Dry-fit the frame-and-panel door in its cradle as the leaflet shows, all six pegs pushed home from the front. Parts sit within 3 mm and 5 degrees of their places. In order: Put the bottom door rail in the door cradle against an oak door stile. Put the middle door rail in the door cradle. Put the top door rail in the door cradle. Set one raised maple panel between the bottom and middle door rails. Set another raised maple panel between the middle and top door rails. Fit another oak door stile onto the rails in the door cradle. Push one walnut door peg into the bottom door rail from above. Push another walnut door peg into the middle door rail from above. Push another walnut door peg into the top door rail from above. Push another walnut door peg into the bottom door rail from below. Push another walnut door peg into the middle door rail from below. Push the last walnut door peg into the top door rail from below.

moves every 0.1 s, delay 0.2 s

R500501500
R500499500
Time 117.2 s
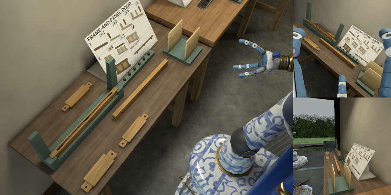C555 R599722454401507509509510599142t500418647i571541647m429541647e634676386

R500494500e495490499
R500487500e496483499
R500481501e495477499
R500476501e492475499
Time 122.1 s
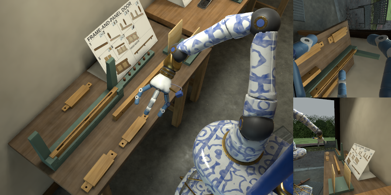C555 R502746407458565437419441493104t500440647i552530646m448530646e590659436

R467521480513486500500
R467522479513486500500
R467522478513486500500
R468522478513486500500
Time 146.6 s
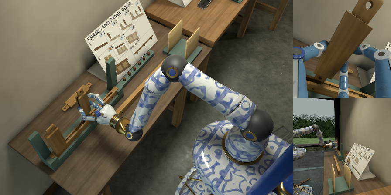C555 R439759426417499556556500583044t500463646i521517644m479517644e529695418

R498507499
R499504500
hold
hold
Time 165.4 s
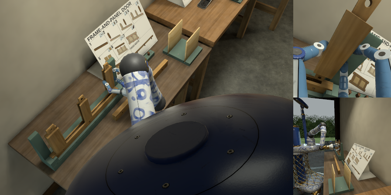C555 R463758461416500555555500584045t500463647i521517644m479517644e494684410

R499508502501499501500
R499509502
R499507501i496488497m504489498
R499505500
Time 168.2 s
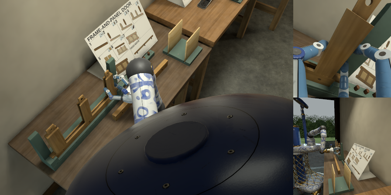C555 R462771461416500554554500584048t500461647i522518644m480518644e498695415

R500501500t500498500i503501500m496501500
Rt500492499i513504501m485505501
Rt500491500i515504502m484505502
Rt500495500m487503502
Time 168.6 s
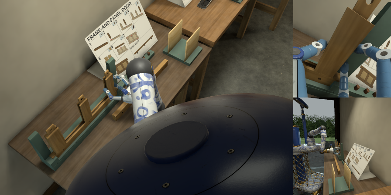C555 R462771461416501554554500584056t500457647i527520645m474520645e498695415

Rt500501500m493501501
hold
Ri502500500
hold
Rm499500500
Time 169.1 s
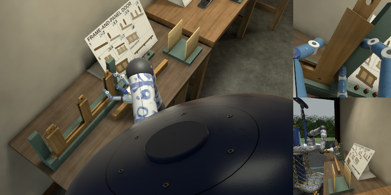C555 R462771461416500554554500584075t500454647i538523646m461523646e498695415

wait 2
R509501494
R518501488499500500500t500503500i498499500m502499500e513489498
R520500487496501497500t500508500i493496500m507496500e513482495
R516499491493501494500t500512500i490494500m510494500
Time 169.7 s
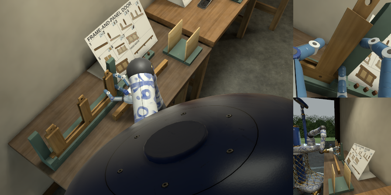C555 R466771459416501554554500584075t500455647i539523646m461523646e501694415

R514499497490501491500t500512500i490494500m510494500
R514497502487502489500t500502500i497498500m503498500
R515496504485503488500t500506498i492495498m508495498
R515495506485503487500t500503500i497498500m503498500
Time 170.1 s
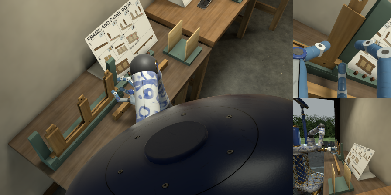C555 R472771456417515554555504583052t500467647i530517646m470517646e502688413

R516495507486503487500t500505499i495497499m505497499
R517494508486504487500t500499501i500500501m500500501
R519494508486505487500t500502500i497498500m503498500
R519494509486505486500t500499501i501501501m499501501
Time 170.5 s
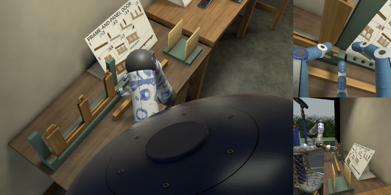C555 R480769459426544551561512578043t500471646i525514646m475514646e499671403

R518494508486504486500
R518493508486505487500
R519493507486505487500
R519494506486505487500
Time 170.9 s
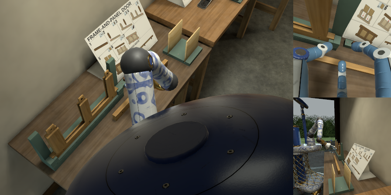C555 R488767462440566545569515571044t500470647i526515647m474515647e496663395

R518494506487506487500
R518494506487506486500
R518494505486505486500
R518494504486505487500e480504498
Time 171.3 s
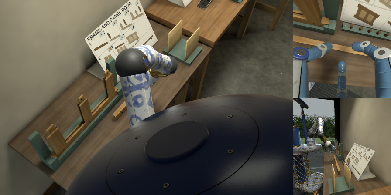C555 R497764465457584534577514562045t500470647i526515647m474515647e492660391

R517494504486506487500
R516494503487506487500
R516495503487505487500
R514495502488504488500
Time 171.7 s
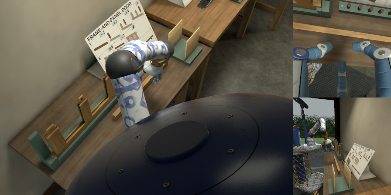C555 R505761466476595519584510553045t500470647i526515647m474515647e485663393

R510497502491504491500
R507498501494503494500
R504500500
R501501500499500498500
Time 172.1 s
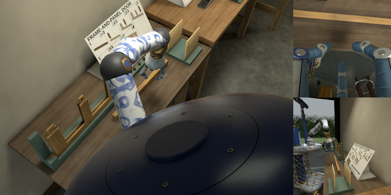C555 R510759466490599507588505547045t500470647i526515647m474515647e481669396

hold
hold
hold
hold
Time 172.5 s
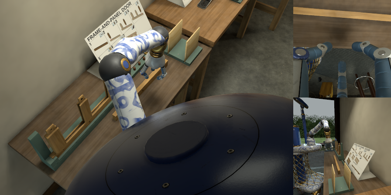C555 R510759466492600506588504547045t500470647i526515647m474515647e480669396

B500498500
B500494500
B501488500
B501480500
B501473500
B501468500
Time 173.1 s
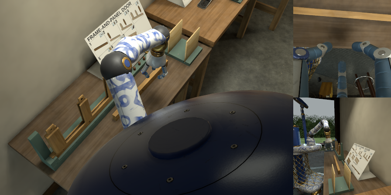C555 R512759468492600506588504547045t500470647i526515647m474515647e482669398

B502462499
B502457499
B501453499
B501449499
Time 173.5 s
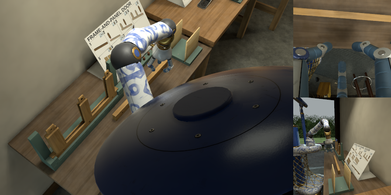C555 R521760483492600505588504547045t500470647i526515647m474515647e492669413

B500446498
B498444495
B501444500
B503443501
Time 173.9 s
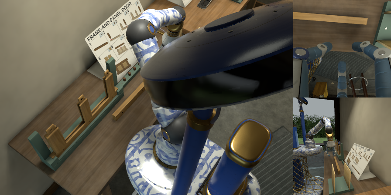C555 R534761502492600505588505547045t500470647i526515647m474515647e504663424

R499500499 B505443501
B505445501
B504448500
R501501495 B503451500
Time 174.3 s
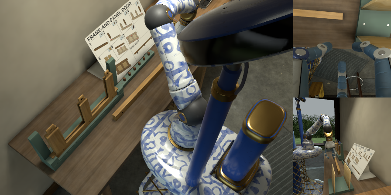C555 R548759520492599506588505548045t500470647i526515647m474515647e517662443

R502500494 B502455500
R502499493 B502460500
R502501492 B502466500
R503502493499502500500 B501472501
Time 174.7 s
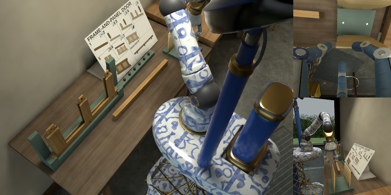C555 R559759537492599506588505548045t500470647i526515647m474515647e529662459

B500478501
R506498499 B499485501
R506497502501500500500 B499492502
hold
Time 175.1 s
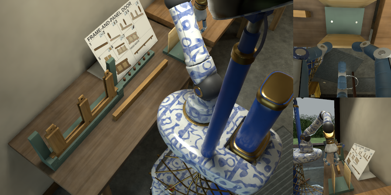C555 R565759544492600505589505546045t500470647i526515647m474515647e536663469

R504499500501499500500
hold
hold
hold
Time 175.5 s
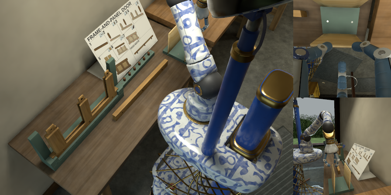C555 R567759546492600505588505547045t500470647i526515647m474515647e537663470

hold
hold
R501499498
hold
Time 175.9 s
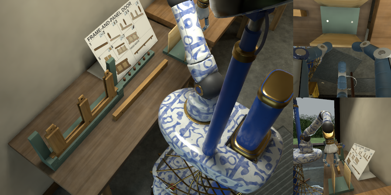C555 R567759546491600505588505547045t500470647i526515647m474515647e537663470

hold
R499498497503501498500
R498496497505502495500
R497496495501503493500
R497498494494503492500
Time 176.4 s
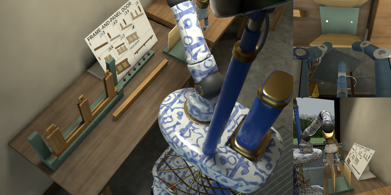C555 R566759546494600508589501546045t500470647i526515647m474515647e535662468

R499504495492502493500
R500507496493502496500
R501505497496501498500
hold
